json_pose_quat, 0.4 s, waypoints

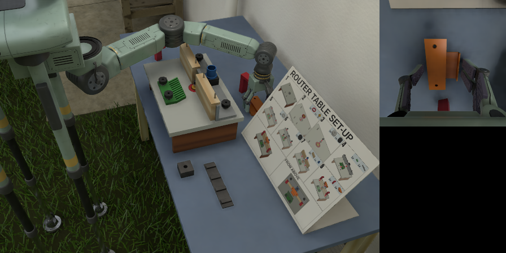R 856 -71 26, 0 0 -100, -100 -1 0, 83. Base. Camera 249 -1058 1030, 22 67 -71, 95 -30 1
{"arm": {"position": [0.856, -0.071, 0.026], "rotation": [0.002, 0.711, -0.703, -0.001], "gripper": 0.083}, "base": [0.000, 0.000, 0.000]}

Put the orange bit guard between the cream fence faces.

{"arm": {"position": [0.856, -0.072, 0.018], "rotation": [0.002, 0.711, -0.703, 0.000]}}
